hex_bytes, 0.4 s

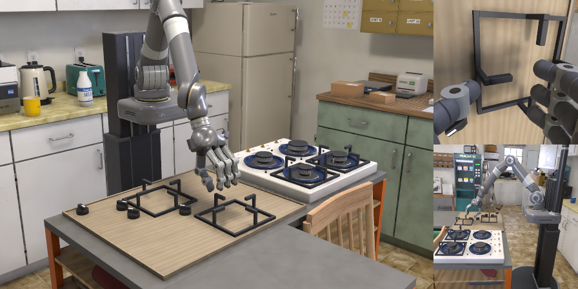R 4 543 1356, 29 91 -31, 61 -42 -67, 58, tips 0 -42 176, 30 39 178, 0 39 178, -30 39 178. Base. Camera 645, 0 30 96, 100 0 0

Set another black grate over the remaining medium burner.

8087399AC8008008009E1800800800800800800800800800800800800800800800
